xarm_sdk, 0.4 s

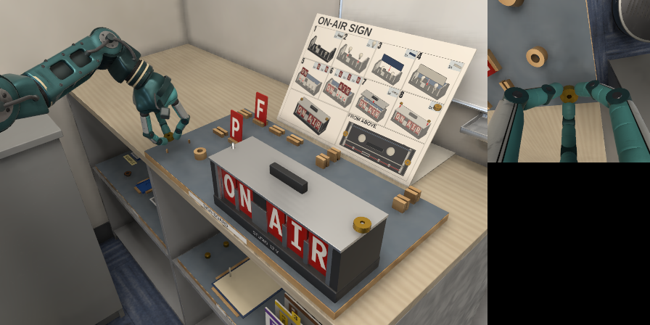R 433 236 83, 14 12 -98, -90 44 -7, 18, tips 0 -18 151, 15 9 152, -15 9 151. Base. Camera 345 -598 555, 25 78 -57, 94 -35 -6
arm.set_servo_cartesian([433.3, 236.1, 83.2, -175.7, 9.7, -115.4])
arm.set_gripper_position(106)
arm.move_thumb(0.0, -17.8, 151.2)
arm.move_index(15.4, 8.9, 151.6)
arm.move_middle(-14.7, 8.5, 150.8)
base.move(0.0, 0.0, 0.0)

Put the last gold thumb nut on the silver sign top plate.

arm.set_servo_cartesian([455.1, 179.2, 120.9, -163.6, 15.7, -107.4])
arm.set_gripper_position(20)
arm.move_thumb(0.0, -4.8, 145.2)
arm.move_index(-2.6, -2.1, 140.6)
arm.move_middle(1.0, -1.4, 142.1)
base.move(-0.2, 0.0, 0.0)
